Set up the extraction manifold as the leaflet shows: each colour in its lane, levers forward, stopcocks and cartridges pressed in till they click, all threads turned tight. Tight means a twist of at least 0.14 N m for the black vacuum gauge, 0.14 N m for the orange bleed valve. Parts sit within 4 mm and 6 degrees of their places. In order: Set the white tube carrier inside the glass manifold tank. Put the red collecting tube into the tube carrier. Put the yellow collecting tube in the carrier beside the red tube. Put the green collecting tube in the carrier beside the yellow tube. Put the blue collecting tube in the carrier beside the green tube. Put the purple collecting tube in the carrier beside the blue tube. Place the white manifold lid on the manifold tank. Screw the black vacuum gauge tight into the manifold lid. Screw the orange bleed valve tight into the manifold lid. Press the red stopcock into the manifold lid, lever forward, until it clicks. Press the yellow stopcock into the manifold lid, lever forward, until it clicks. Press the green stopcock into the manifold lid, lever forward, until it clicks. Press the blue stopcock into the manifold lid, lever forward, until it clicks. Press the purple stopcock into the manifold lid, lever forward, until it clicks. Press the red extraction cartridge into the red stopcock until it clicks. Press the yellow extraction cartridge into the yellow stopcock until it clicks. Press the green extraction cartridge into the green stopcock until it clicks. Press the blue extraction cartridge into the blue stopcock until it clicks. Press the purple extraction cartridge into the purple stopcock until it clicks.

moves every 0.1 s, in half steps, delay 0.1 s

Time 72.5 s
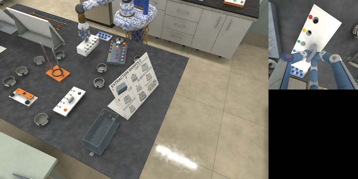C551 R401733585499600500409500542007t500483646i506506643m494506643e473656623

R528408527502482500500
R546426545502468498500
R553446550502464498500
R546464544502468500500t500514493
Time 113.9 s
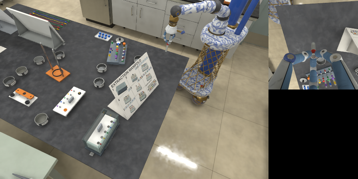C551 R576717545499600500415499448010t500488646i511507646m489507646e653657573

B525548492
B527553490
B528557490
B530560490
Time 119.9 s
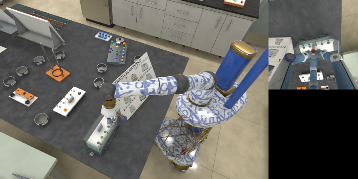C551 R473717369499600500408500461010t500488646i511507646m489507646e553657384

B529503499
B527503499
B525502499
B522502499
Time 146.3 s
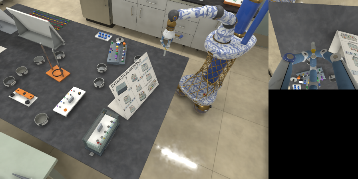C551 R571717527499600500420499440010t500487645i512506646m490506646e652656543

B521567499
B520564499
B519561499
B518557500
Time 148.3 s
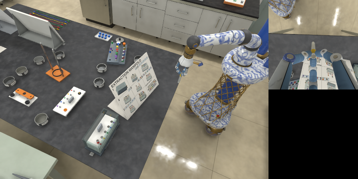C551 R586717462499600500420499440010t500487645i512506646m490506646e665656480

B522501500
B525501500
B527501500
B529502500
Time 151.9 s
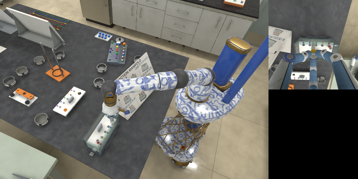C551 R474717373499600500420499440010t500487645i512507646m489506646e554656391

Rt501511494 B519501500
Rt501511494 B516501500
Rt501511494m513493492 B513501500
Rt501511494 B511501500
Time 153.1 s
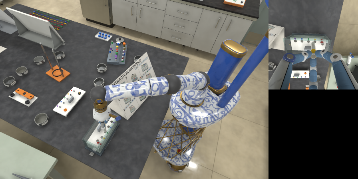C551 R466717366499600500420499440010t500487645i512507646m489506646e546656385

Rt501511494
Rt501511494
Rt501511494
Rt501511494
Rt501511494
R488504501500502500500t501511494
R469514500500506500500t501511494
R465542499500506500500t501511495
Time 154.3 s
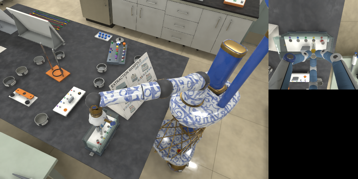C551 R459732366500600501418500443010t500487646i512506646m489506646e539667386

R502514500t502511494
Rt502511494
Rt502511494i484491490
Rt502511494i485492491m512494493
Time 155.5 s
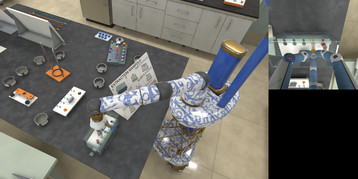C551 R459743366499600500418500443010t500487645i512506646m489506646e538670384

R500536500499500494500t501509496
R498528500496500493500t501509496
R496524501494500493500t501509496
R498524500494500491500t501509495
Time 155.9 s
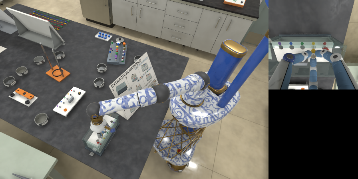C551 R459750366503600499418502443010t500487646i512506646m489506646e535676387

R500516500t501509495
R500508502t501509496
Rt501509496
Rt501509496
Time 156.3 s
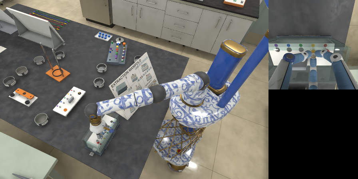C551 R459753366507600497418504443010t500487646i512506646m489506646e533678388

Rt501508496i488493494m509495496
R500498500t501504498i495497497m504498498
R500496500t500499500i500501500m500501500
R500494500i501500500m499500500
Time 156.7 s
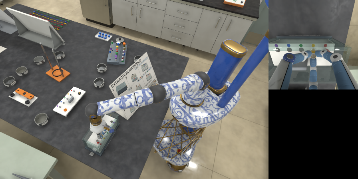C551 R459753366507600497418504443012t500486646i513507646m488507646e533678388

R500494500t500499500i501500500m499500500
R500488500
R500478500i500500499
R502462502503500504500
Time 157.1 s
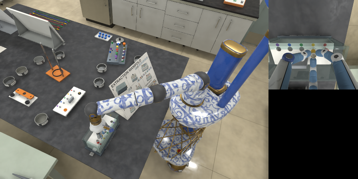C551 R459750366507600497418504443014t500485646i514508646m487507646e533677389

R502448502503500505500
R511450502504490507500t500498500i501501500m499501500e530456479
R522466508504474509500
R522482506504476507500m498501500
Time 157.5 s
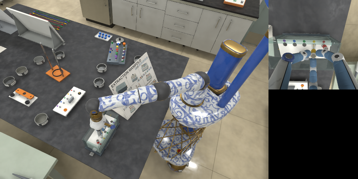C551 R461741367501600499423500436016t500483646i515508646m487508646e540667384

Rt500499500i501501500m498501500
Rt500499500m498501500
R500500500500500500500t500498501i501501501
Rm498501501
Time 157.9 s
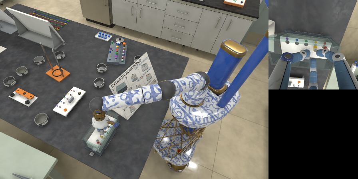C551 R462740367500600500426500433020t500482646i516509646m485509646e542664383

hold
hold
B498500500
R500500502 B493500501
B486500501
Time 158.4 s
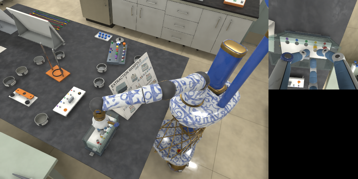C551 R463740367500600500426500432022t500481647i516509647m484509647e543664384

B478499502
B471499502
B466499503
B460499503
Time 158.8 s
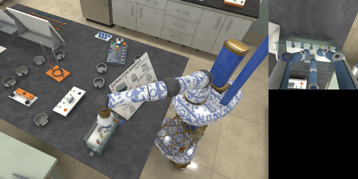C551 R471740373500600500427500432022t500481647i516509647m484509647e553664390

B454499504
B448499504
B443498504
B439498505
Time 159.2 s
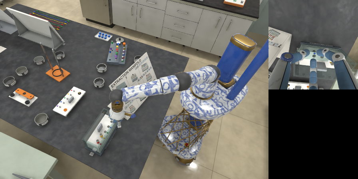C551 R489740384500600500427500431022t500481647i516509647m484509647e571664403

B436498506
B433498506
B430498505
B428498505
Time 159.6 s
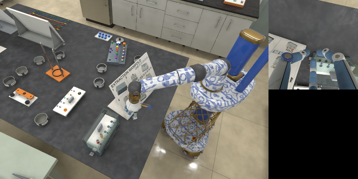C551 R512740398500600500429500430022t500481647i516509647m484509647e594664419

B426498506
B426498506
B427498506
B428498506
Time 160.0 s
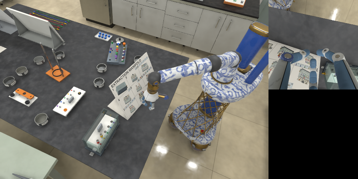C551 R538740416499600500430500429022t500481647i516509647m484509647e620664438

B430498506
B432498506
B435499505
B439499505
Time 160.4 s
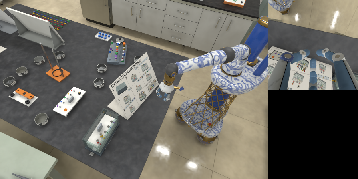C551 R563740432499600500431500428022t500481647i516509647m484509647e644664456

B443498505
B447498504
B452499503
B458499503
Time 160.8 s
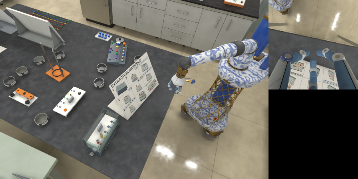C551 R582740446499600500432500427022t500481647i516509647m484509647e662664470

B465499503
B471499503
B477500502
B484500501
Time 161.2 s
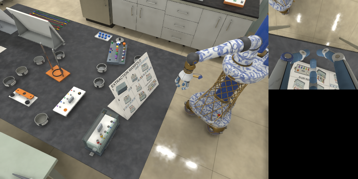C551 R593740455499600500433500426022t500481647i516509647m484509647e672664478

B491500501
B497499500
B498496500
B497492500
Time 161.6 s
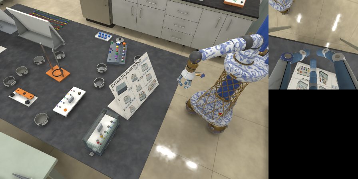C551 R596740457499600500433500426022t500481647i516509647m484509647e674664480

B495488500
B493484500
B491479500
B489475500
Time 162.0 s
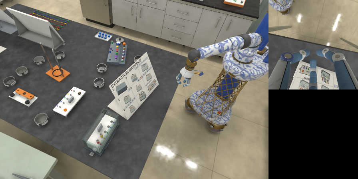C551 R594740463499600500433500426022t500481647i516509647m484509647e671664487

B487472500
B485468500
B484465501
B483462501
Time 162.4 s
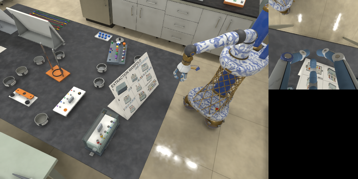C551 R590740476499600500433500426022t500481647i516509647m484509647e667664502

B481459500
B480456500
B479454500
B479453500
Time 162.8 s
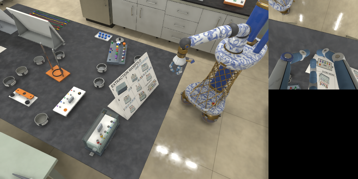C551 R585740495499600500433500426022t500481647i516509647m484509647e662664521

R500500500 B478451501
B477450501
B477450500
B477450500
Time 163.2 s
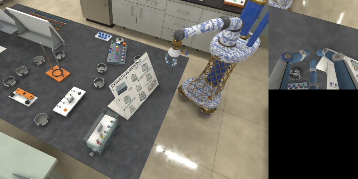C551 R578740518500600500433500426022t500481647i516509647m484509647e655664544

B477450500
B478451500
B478452501
B479453501
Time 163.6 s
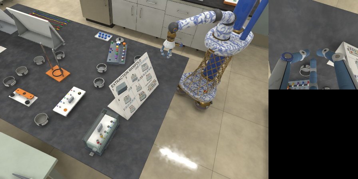C551 R572740540499600500433500426022t500481647i516509647m484509647e649664566

B480455500
B480457500
B481460500
B483463500
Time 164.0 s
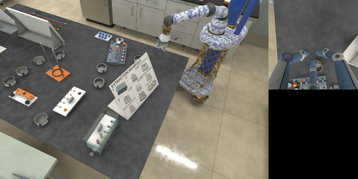C551 R566740560500600500433500426022t500481647i516509647m484509647e643664586

B485466500
B486469500
B487472500
B489476501
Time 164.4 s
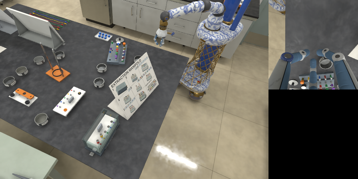C551 R562740575500600500433500426022t500481647i516509647m484509647e639664600

B491481501
B493485500
B495489500
B497494500
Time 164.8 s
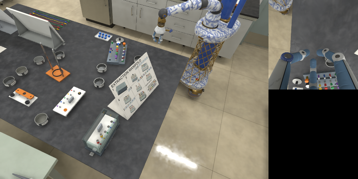C551 R560740583499600500433500426022t500481647i516509647m484509647e637664607

B500497500
B504496500
B509490500
B514484499
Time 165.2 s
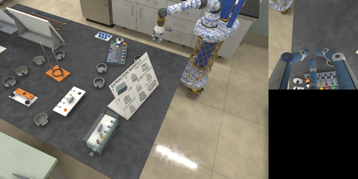C551 R558740584499600500433500426022t500481647i516509647m484509647e634664608

B519478499
B524472499
B529467499
B533462499
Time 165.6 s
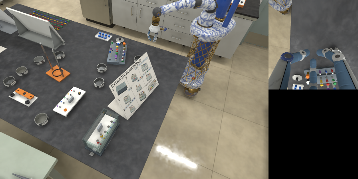C551 R544740587499600500433500426022t500481647i516509647m484509647e619664611

B536459499
B538456498
B540453498
B542452499
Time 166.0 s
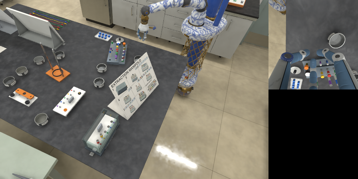C551 R520740591499600500433500426022t500481647i516509647m484509647e594664615

B542452499
B541453498
B539454498
B537457499
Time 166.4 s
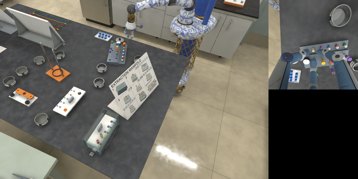C551 R492740596499600500432500426022t500481647i516509647m484509647e567664619

B535460499
B531464499
B527469499
B523474499
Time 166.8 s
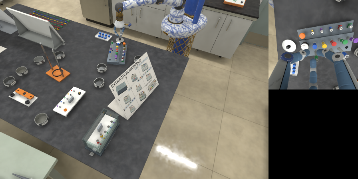C551 R470740600500600500432500427022t500481647i516509647m484509647e546664622

B518480499
B512486499
B506492500
hold
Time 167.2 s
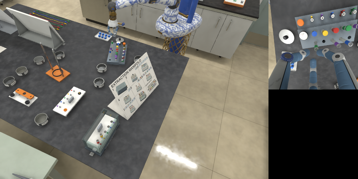C551 R460740602500600500432500427022t500481647i516509647m484509647e538664624

hold
hold
hold
R495512495500492500500
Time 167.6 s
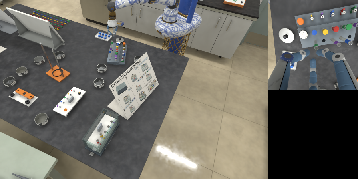C551 R460740602499600500432500427022t500481647i516509647m484509647e538664624

R490524490500482500500
R485528489500478500500
R488526490500480500500
R492514493500488500500
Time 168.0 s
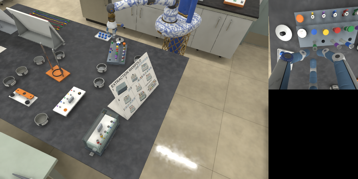C551 R458744600500600500442500419022t500481647i516509647m484509647e534670625

R497506496
hold
hold
R500516500
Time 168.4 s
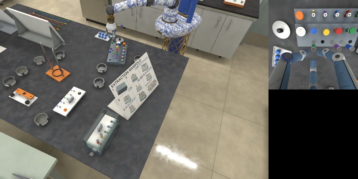C551 R457746599500600500444500417022t500481647i516509647m484509647e534671625

R500534498
R500540498
R500536500
R500526500
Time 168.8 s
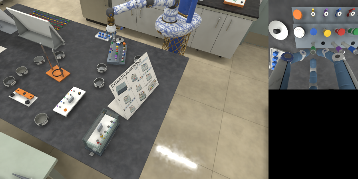C551 R457753599500600500444500417022t500481647i516509647m484509647e533674624

R500518500
R500508500
R500502500
hold
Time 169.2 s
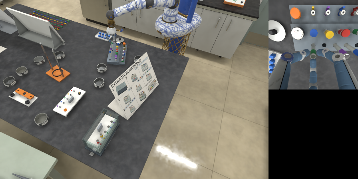C551 R457756599500600500444500417022t500481647i516509647m484509647e533675624

Rt500506500i495497500m505497500
hold
Rt500506500i495497500m505497500
Rt500506499i495497499m506497499
Rt500505497i494496496m507496496
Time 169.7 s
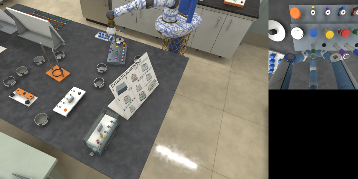C551 R457756599500600500444500417013t500486648i513507647m487507648e533675624

Rt500509495i488493492m513493492
Rt500513492i483490488m517490488
Rt500513493i483491490m516491490
hold
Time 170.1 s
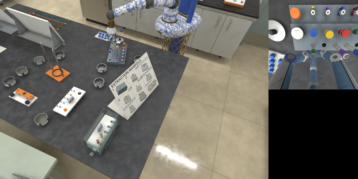C551 R457756599500600500444500417010t500488646i512507646m489506646e533675624

hold
R500486500
R498470500
R500452500
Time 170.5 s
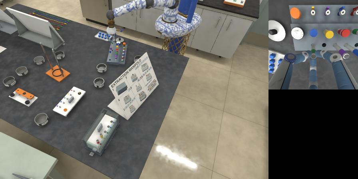C551 R457754599500600500444500417010t500488646i512507646m489506646e533674624

R500438502
R500416502
R503398504500502500500
R513392505500510500500
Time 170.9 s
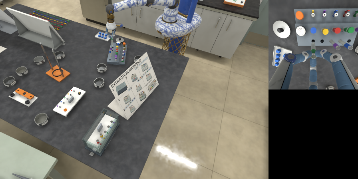C551 R457739599499600500444500417010t500488646i512507646m489506646e534667627

R526398507500518500500e527450501
R532420508500520500500
R530448508500520498500
R520474506500514498500
